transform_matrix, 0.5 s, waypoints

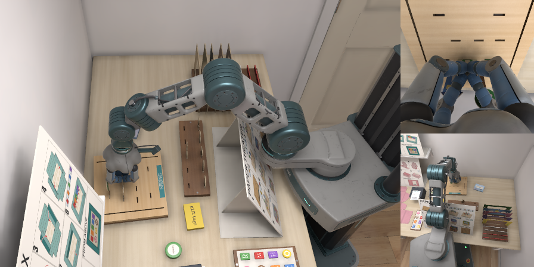R 657 -206 872, 8 -2 -100, 86 51 6, 3, tips 0 -11 156, 11 0 156, 0 11 156, -11 0 156. Base. Camera 776 471 2017, -29 -52 -80, -91 40 7
matrix: -0.504 0.860 0.076 0.657 0.862 0.507 -0.019 -0.206 -0.055 0.055 -0.997 0.872; gripper: 0.003; thumb: 0.000 -0.011 0.156; index: 0.011 0.000 0.156; middle: 0.000 0.011 0.156; ring: -0.011 0.000 0.156
base: 0.000 0.000 0.000

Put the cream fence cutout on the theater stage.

matrix: -0.504 0.860 0.076 0.657 0.862 0.507 -0.020 -0.206 -0.055 0.056 -0.997 0.868; gripper: 0.004; thumb: 0.000 -0.013 0.156; index: 0.013 0.000 0.156; middle: 0.000 0.013 0.156; ring: -0.013 0.000 0.156
